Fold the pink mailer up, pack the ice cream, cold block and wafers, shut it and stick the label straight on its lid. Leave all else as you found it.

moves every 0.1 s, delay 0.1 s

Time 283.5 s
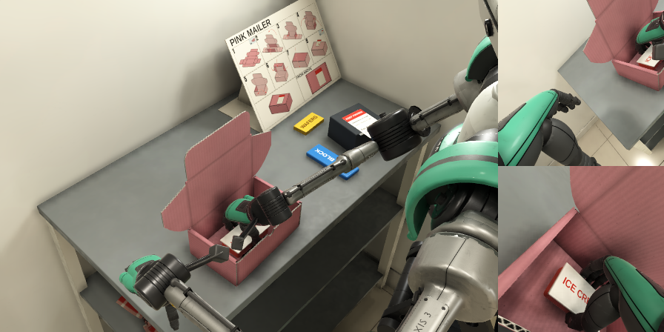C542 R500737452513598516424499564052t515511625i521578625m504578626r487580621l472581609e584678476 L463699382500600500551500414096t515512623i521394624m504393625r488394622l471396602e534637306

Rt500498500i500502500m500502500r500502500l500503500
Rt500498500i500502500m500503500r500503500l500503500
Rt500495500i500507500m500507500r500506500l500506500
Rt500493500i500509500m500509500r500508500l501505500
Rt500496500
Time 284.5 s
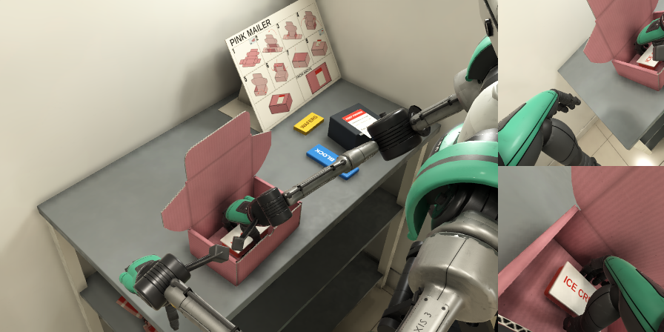C542 R500738452513598516424500565070t515504625i521589625m504589626r487590621l473588609e584678476 L463699383500600500551500414096t515512623i521394624m504393625r488394622l471396602e534637306

R500463500
R501451501499498500500
R505454504499495500500
R515460508498489499500e509495531
R525468514498484499500t500497500i500504500m500503500r500503500l500505498
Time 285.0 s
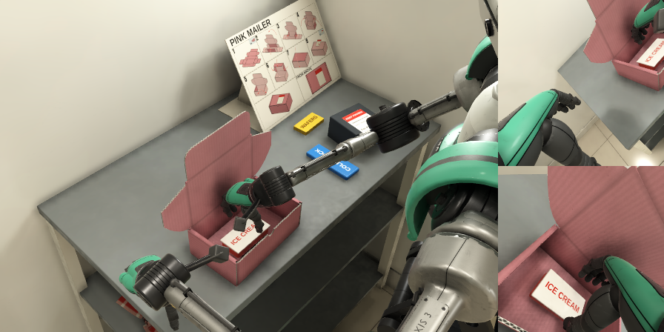C542 R502719453512598516421500561070t515504625i521589625m504589626r487590621l473589609e585675484 L462699382500600500551500414096t515512623i521394624m504393625r488394622l471396602e534637306

R535479520497480499500t500495500i500505500m500505500r500505500l499507498
R540487523497480500500
R542493524497480499500
R542495523497480499500
R541496524497479499500
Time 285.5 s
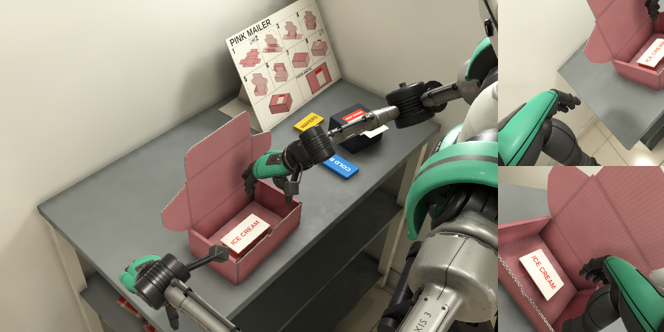C542 R519711463507599514405503531079t515499625i521594625m504594626r487595621l472596607e605675507 L463699383500600500551500414096t515512623i521394624m504393625r488394622l471396602e534637306

R541497525497479499500e554479540
R538497528497480499500e555471538
R536499531497480499500
R531501536496480499500
R527504539496480499500
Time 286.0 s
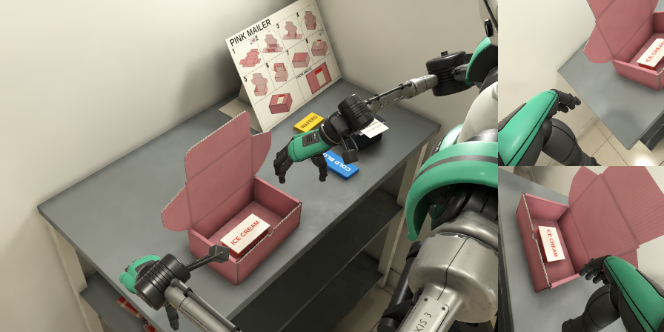C542 R538709477503599512400504496080t515499625i521594625m504594626r487595621l472596607e633661524 L463699383500600500551500414096t515512623i521394624m504393625r488394622l471396602e534637306

R524505542496480499500
R523505543497480499500
R521505544497480500500
R521505544496480500500
R521505545496480500500
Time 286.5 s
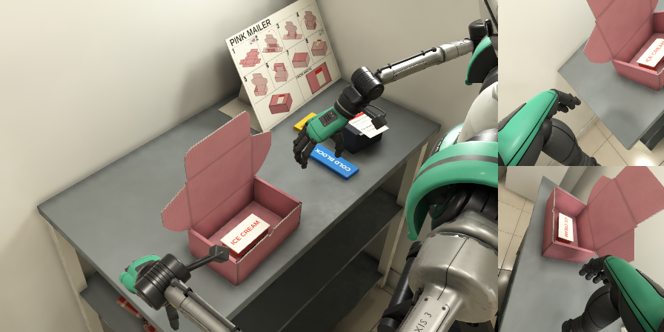C542 R550712497501600507408504461080t515499625i521594625m504594626r487595621l472596607e651642529 L463699383500600500551500414096t515512623i521394624m504393625r488394622l471396602e534637306

R521505544497480500500
R520507543497480500500
R519511540497481499500
R515521531497485499500
R510530519498490500500
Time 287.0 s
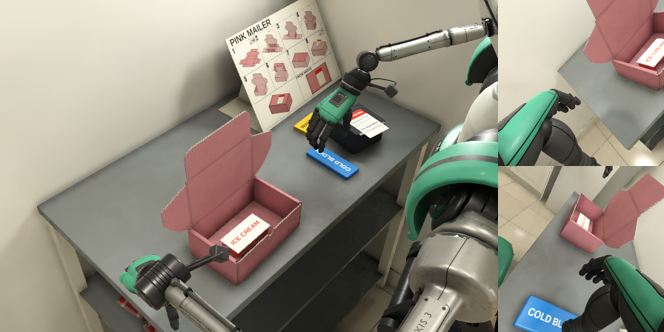C542 R560716518500600501426501433080t515499625i521594625m504594626r487595621l472596607e653640529 L463699383500600500551500414096t515512623i521394624m504393625r488394622l471396602e534637306

R505524508
R502510503
hold
hold
hold
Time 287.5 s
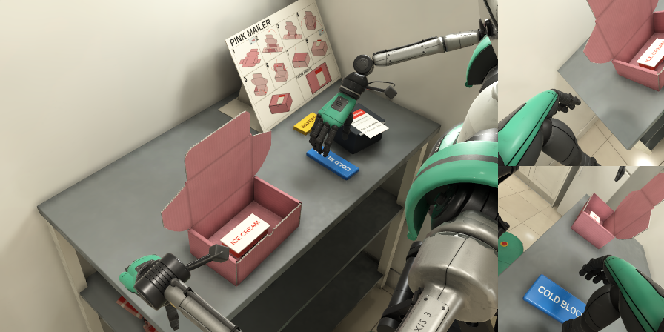C542 R562724521500600500430500428080t515499625i521594625m504594626r487595621l472596607e652643529 L463699383500600500551500414096t515512623i521394624m504393625r488394622l471396602e534637306

hold
hold
R499499501
hold
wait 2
R502520501500502500500
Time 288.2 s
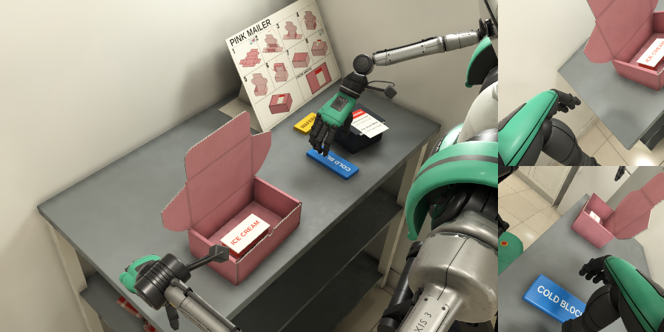C542 R561723522500600500430500428080t515499625i521594625m504594626r487595621l472596607e652643529 L463699383500600500551500414096t515512623i521394624m504393625r488394622l471396602e534637306

R503538503500504500500
R503542502500504500500
R501530502
R500517500
hold
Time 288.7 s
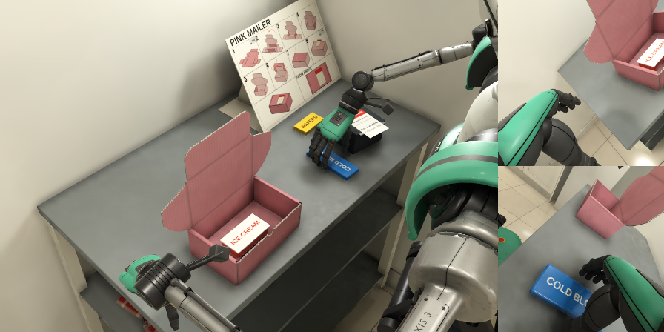C542 R562738523500600500427500432080t515499625i521594625m504594626r487595621l472596607e649650527 L463699383500600500551500414096t515512623i521394624m504393625r488394622l471396602e534637306

hold
Rt500502500i500497500m500498500r500497500l501490503
Rt500504500i500495500m500496500r500494500l501488503
Rm500496500
Rt500504500i500495500m500495500r500494500l500494500
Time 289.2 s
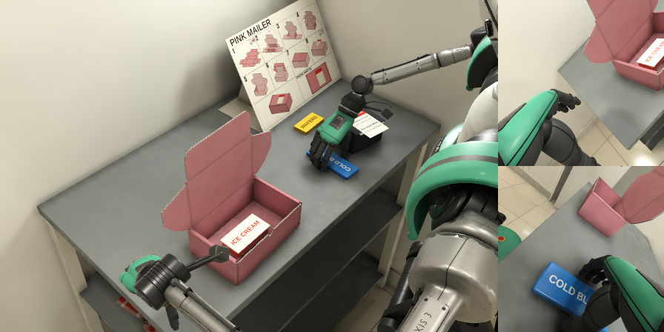C542 R562739522500600500427500432074t515502625i521590625m504592626r487591621l473586609e649650527 L463699383500600500551500414096t515512623i521394624m504393625r488394622l471396602e534637306

Rt500504500i500495500m500495500r500494500l500496500
Ri500495500m500495500r500495500l500496500
Rt500504500i500495500m500495500r500495500l500495500
Rt500504500i500495500m500495500r500495500
Rt500504500i500495500m500495500r500495500l500496500
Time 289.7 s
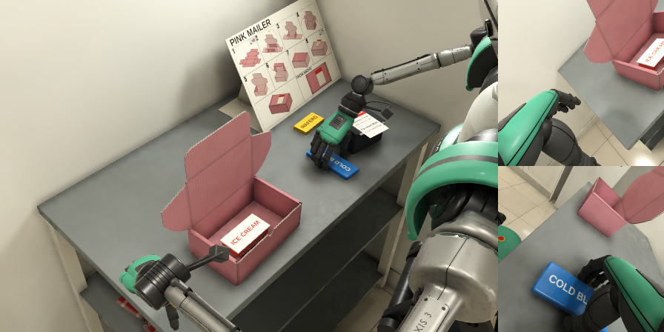C542 R562739522500600500427500432062t515507625i521583625m504584626r487583621l473579609e649650527 L463699383500600500551500414096t515512623i521394624m504393625r488394622l471396602e534637306

Rt500504500i500495500m500495500r500495500l500496500
Rt500504500i500495500m500495500r500495500l500496500
Rt500499500i499500500m500494500r500501500l500496500
Rt500501500i500499500m500499500r501500500l500501500
Rt500508499i500497499m500499499r500499500
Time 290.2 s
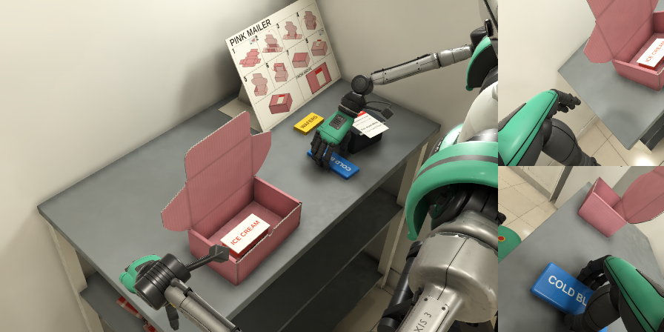C542 R562739522500600500427500432056t515507625i521579625m504578626r488579621l473574609e649650527 L463699383500600500551500414096t515512623i521394624m504393625r488394622l471396602e534637306

Rt501516499i500493499m500498499r500498500
Rt501520498i500491499m500496499r500498500
R500499500t500518498m500495499r500497500
R500495500t500519498i500489499m500493499l500499500
R500488500
R500474500
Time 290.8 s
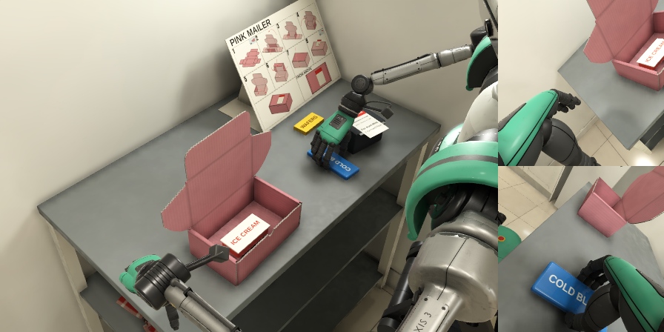C542 R562738522500600500427500432053t516510624i521578625m504579626r487579622l473575609e650649527 L463699383500600500551500414096t515512623i521394624m504393625r488394622l471396602e534637306

R500465500l500499500
R500473500
hold
hold
hold
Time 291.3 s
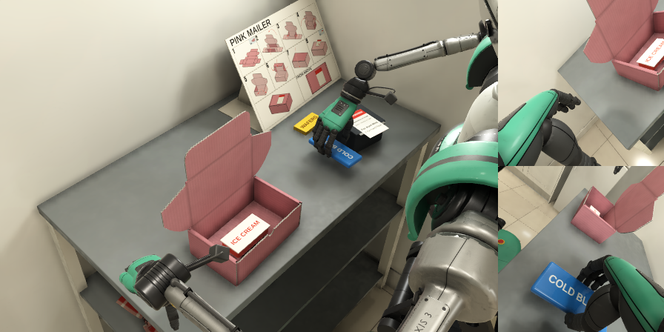C542 R562728522500600500427500432053t516510624i521578625m504578626r487578622l472574609e652644528 L463699382500600500551500414096t515512623i521394624m504393625r488394622l471396602e534637306

hold
R494490483500508500500
R489480467500516500500
R486475457500519500500
R485475457500519500500
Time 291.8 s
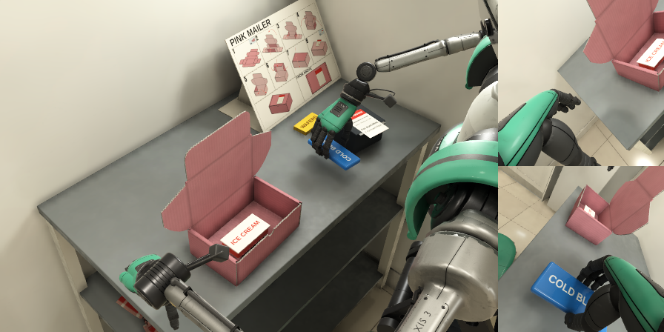C542 R560723515500600500418500442053t516510624i521578625m504578626r487578622l472574609e654641528 L463699383500600500551500414096t515512623i521394624m504393625r488394622l471396602e534637306

R485475457499520500500
R485476457499520500500
R483478458499520501500e488509501
R479480459500520501500e480518501
R473485463500520501500
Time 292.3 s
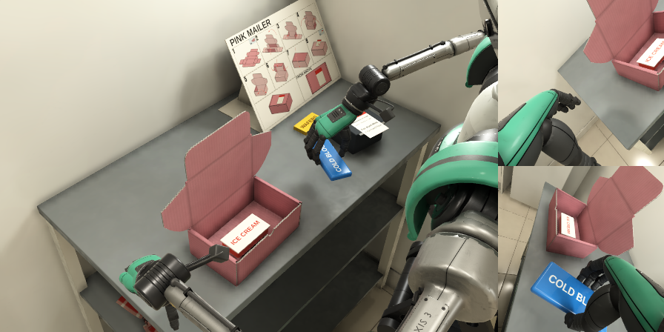C542 R552712493500600500404500473053t516510624i521578625m504578626r487578622l472574609e650644529 L463699383500600500551500414096t515512623i521394624m504393625r488394622l471396602e534637306

R466490466500520500500
R461495469499520500500
R459497470499520500500
R460499471500520500500t499519498r501497499
R460499471500520500500
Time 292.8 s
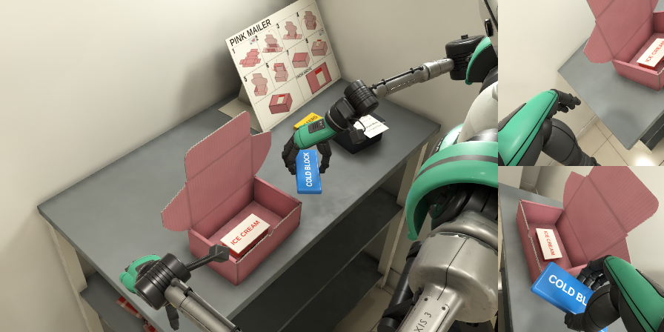C542 R534708477500600499400500507053t516510624i521578625m504578626r487578622l472574609e627664522 L463699383500600500551500414096t515512623i521394624m504393625r488394622l471396602e534637306

R460499471500520500500
R460499471500520500500e443519466
R460499470501519500500
R459500470501519500500
R460502471500519500500
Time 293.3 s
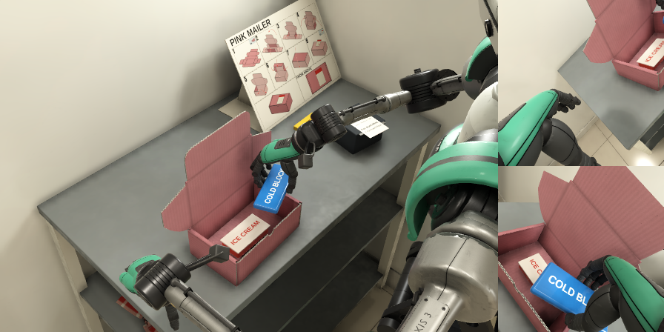C542 R514707462500600500408500540053t515510624i521578625m504578626r488578621l472574609e599674504 L463699383500600500551500414096t515512623i521394624m504393625r488394622l471396602e534637306

R463508473500519500500
R474522480500517500500
R485538488500513500500
R495548497500507500500e500509484
R500548501e505508492
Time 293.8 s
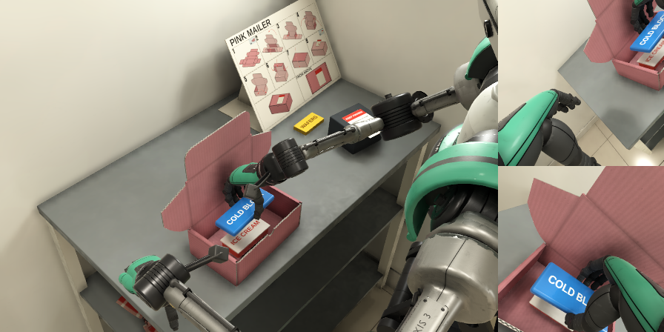C542 R500718451500600500423501564053t515510624i521578625m504578626r488578621l472574609e588677487 L462699382500600500551500414096t515512623i521394624m504393625r488394622l471396602e534637306

R502538502
R501526501t500514499i499492499m500495499r500498500
R500512500t500505500i500497500m500498500r500499500
Rt500499500i500501500m500501500r500501500l500501500
Rt500499500i500502500m500502500r500502500l500502500
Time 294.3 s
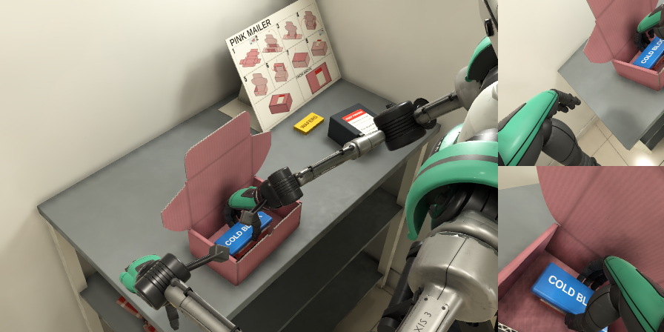C542 R499731451500600500424500565054t515509625i521578626m504578626r488578621l472574609e589679485 L463699383500600500551500414096t515512623i521394624m504393625r488394622l471396602e534637306

Rt500499500i500502500m500502500r500502500l500503500
Rt500498500i500502500m500503500r500503500l500503500
Rt500495500i500507500m500507500r500507500l500507500
Rt500494500i500509500m500509500r500509500l501512500
Rt500497500l501511500
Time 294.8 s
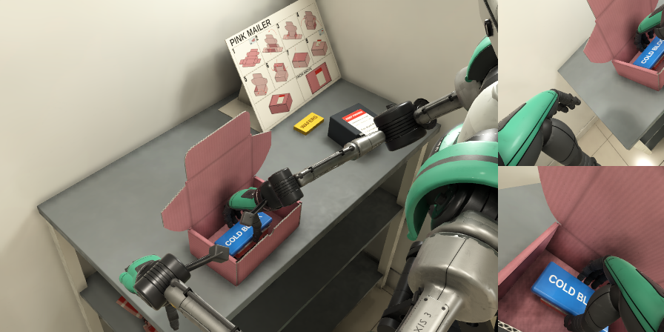C542 R500731451500600500424500565064t515505625i521584626m504584626r488584621l472580610e589679485 L463699383500600500551500414096t515512623i521394624m504393625r488394622l471396602e534637306

hold
Rt500501500l500503499
Rt500501500l499503499
hold
Rl499503499
hold
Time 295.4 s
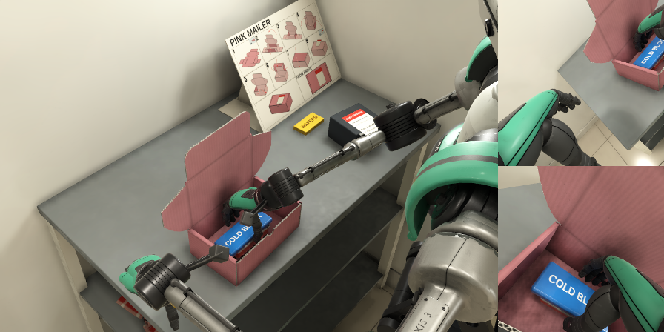C542 R500731451500600500424500565070t515504624i521589626m504590626r488589621l473590609e589679485 L463699383500600500551500414096t515512623i521394624m504393625r488394622l471396602e534637306

hold
R501478500
R503458502
R512450507
R525459514e511495525
R537473521501501500500e523498531
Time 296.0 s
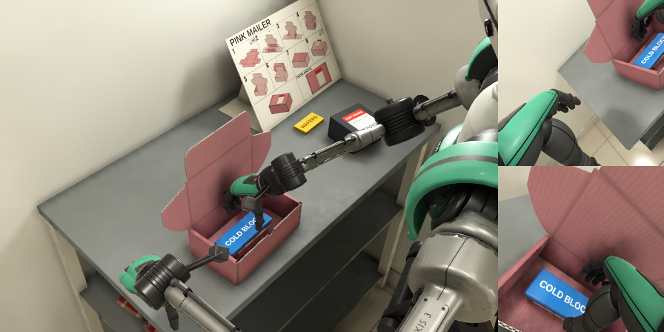C542 R503717453500600500424500565070t515504625i521589626m504590626r488590621l473590609e591677491 L462699382500600500551500414096t515512623i521394624m504393625r488394622l471396602e534637306

R544485526e532501533
R548492528e540502532
R549494529e543499532
R547494530e545494531
R544496533e546490530
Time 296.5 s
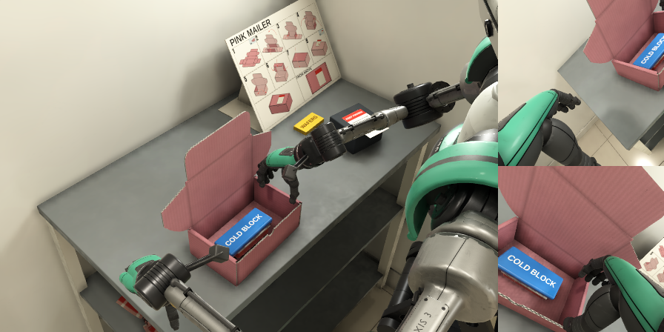C542 R525710467499600500424499565070t515504625i521589626m504590626r488590621l473590609e610677508 L463699383500600500551500414096t515512623i521394624m504393625r488394622l471396602e534637306

R536498540e546485529
R527500547e544480528
R517501552e539476524
R510502554e534474520
R507503555500501500500e530474517
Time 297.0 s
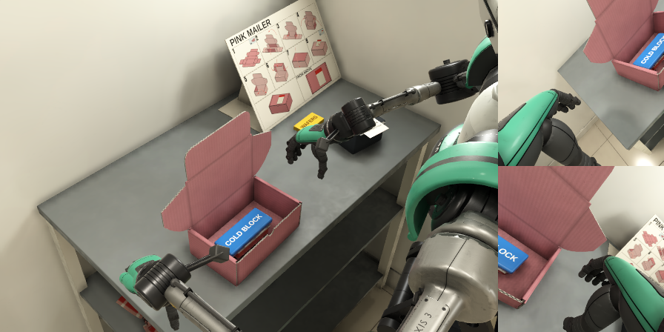C542 R539710489500600500424500565070t515504625i521589626m504590626r488590621l473590609e631666521 L463699383500600500551500414096t515512623i521394624m504393625r488394622l471396602e534637306

R506503555
R506503555
R506502555
R506503555
R506503555500501500500
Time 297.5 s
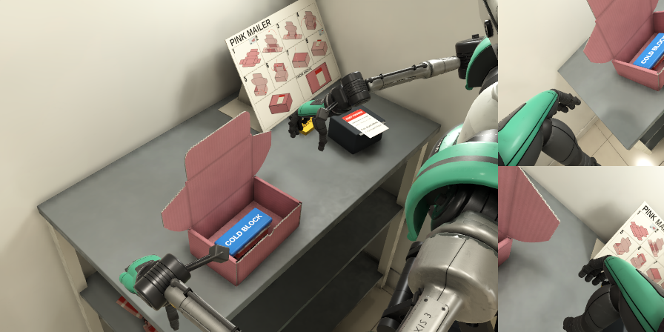C542 R542712516500600500425500566070t515504625i521589626m504590626r488590621l473590609e644655526 L463699383500600500551500414096t515512623i521394624m504393625r488394622l471396602e534637306

R506503556
R506502556
R506502555
R506502554
R507504555
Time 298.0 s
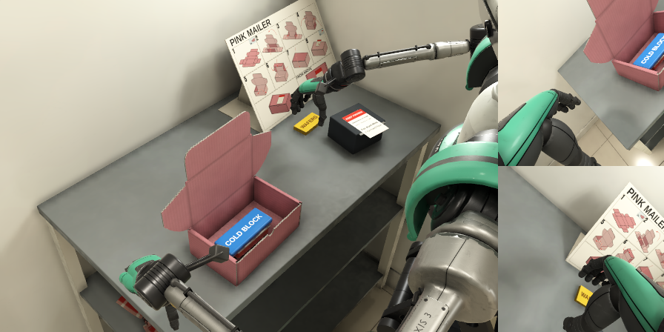C542 R545713544500600499425501566070t515504625i521589626m504590626r488590621l473590609e648649528 L463699383500600500551500414096t515512623i521394624m504393625r488394622l471396602e534637306

R506508553
R505520543501501500500e492504500
R503530529
R502524515
R501511504
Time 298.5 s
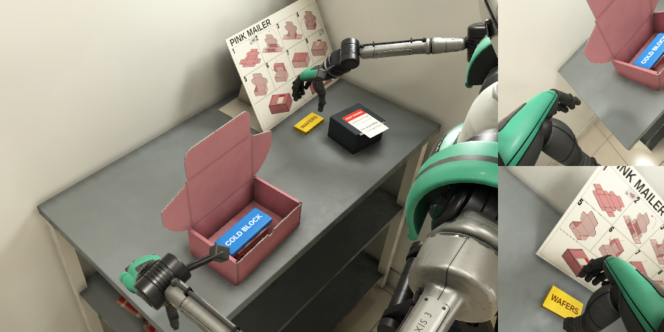C542 R547722566500600500426501567070t515504625i521589626m504590626r488590621l473590609e644651528 L463699383500600500551500414096t515512623i521394624m504393625r488394622l471396602e534637306

R500501500
hold
hold
hold
hold
R499500499
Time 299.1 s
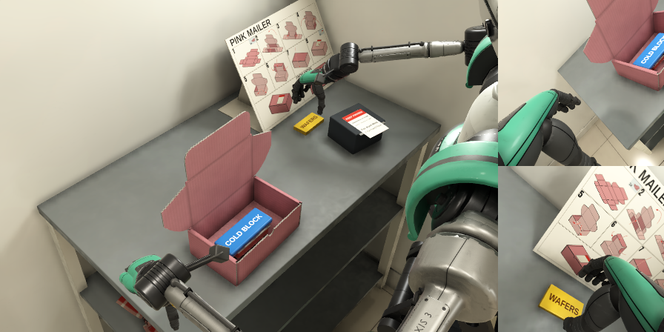C542 R547723566500600500426500567070t515504625i521589626m504590626r488590621l473590609e644651528 L463699383500600500551500414096t515512623i521394624m504393625r488394622l471396602e534637306

hold
R500500499
hold
hold
hold
R503519500
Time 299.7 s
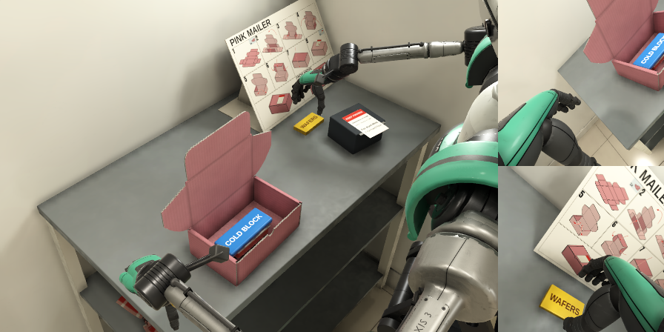C542 R547724566500600500426500567070t515504625i521589626m504590626r488590621l473590609e644651528 L463699383500600500551500414096t515512623i521394624m504393625r488394622l471396602e534637306

R505537499500501500500
R505543499
R501531500
R501517500
hold
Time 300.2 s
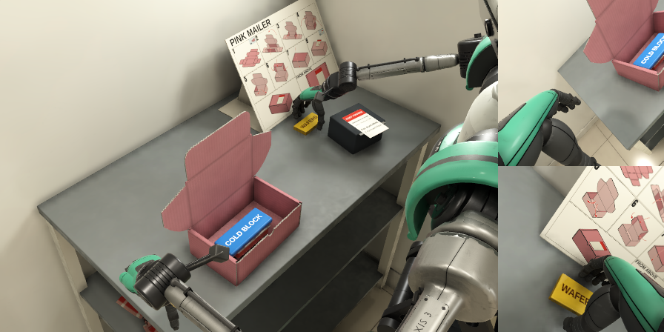C542 R548739566500600500426500568070t515504625i521589626m504590626r488590621l473590609e641658525 L463699383500600500551500414096t515512623i521394624m504393625r488394622l471396602e534637306

R500500500
Rt500502500i500498500m500497500r500497500l500498500
Rt500505500i500496500m500495500r500495500l500496500
Ri500496500r500495500l500497500
Rt500504500i500495500m500495500r500495500l499500499
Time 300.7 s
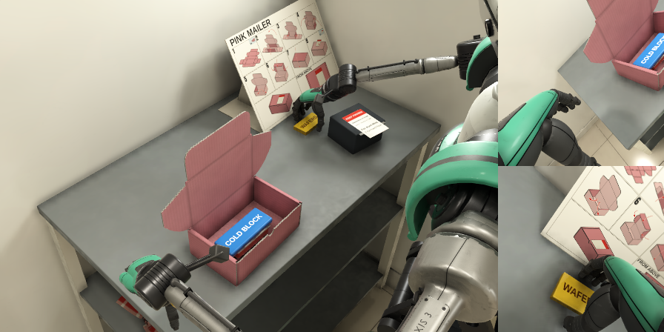C542 R548739566500600500426500568063t515508625i521586626m504586626r488585621l473583611e641658525 L463699383500600500551500414096t515512623i521394624m504393625r488394622l471396602e534637306

Rt500504500i500496500m500495500r500495500l499502499
Rt500504500i500495500m500495500r500495500l499503498
Rt500504500i500495500m500494500r500495500l499508498
Rt500504500i500495500m500494500r500495500
Rt500504500i500495500m500494500r500495500
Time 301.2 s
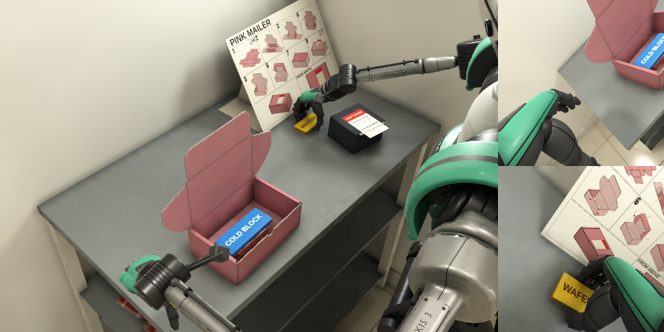C542 R548739566500600500426500568050t515513624i521579626m504578626r488578621l473588610e641658525 L463699383500600500551500414096t515512623i521394624m504393625r488394622l471396602e534637306

Rt500504500i500495500m500494500r500495500
Rt500504500i500495500m500497500r500495500
Rt500499500i500494500m500500499r500495500
Rt500501500i500499500m500498499r500494500
Rt500508499i500497499m500496499r500499500
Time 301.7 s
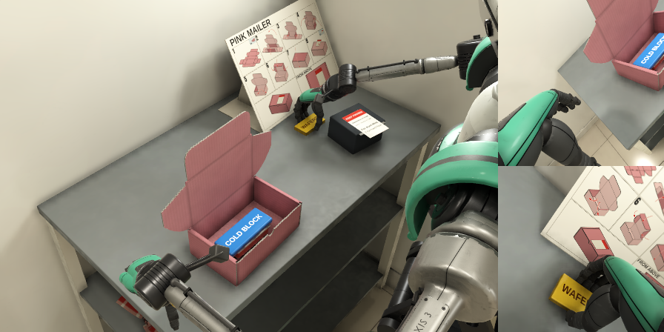C542 R548739566500600500426500568046t515512625i521573626m504574625r488572622l472590609e641658525 L463699383500600500551500414096t515512623i521394624m504393625r488394622l471396602e534637306

Rt501517498i500495499m500495499r500499500
Rt501521497i500493499m500495499r500499500
R500499500i500492499
R500495500t500519497i500490498m500493498r500497499
R500488500
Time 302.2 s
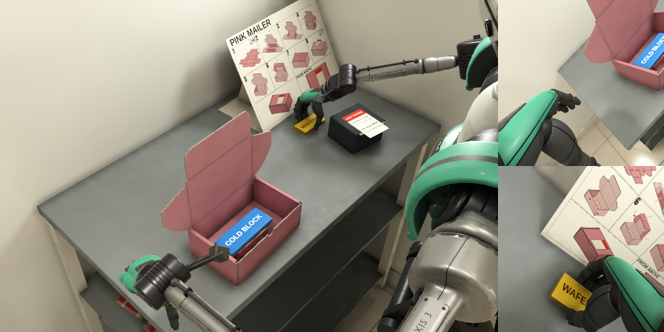C542 R548739566500600500426500568043t516516625i521574626m504573625r488572622l472590609e642658525 L463699383500600500551500414096t515512623i521394624m504393625r488394622l471396602e534637306

R500475500t499518497
R500466500
R500473500
hold
hold
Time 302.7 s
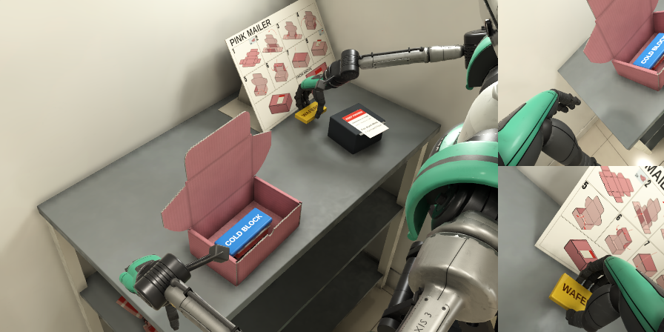C542 R548728566500600500426500568042t516515625i521573625m504573625r487572622l472590609e645653527 L463699382500600500551500414096t515512623i521394624m504393625r488394622l471396602e534637306

hold
hold
R492496481
R484491462
R479489451
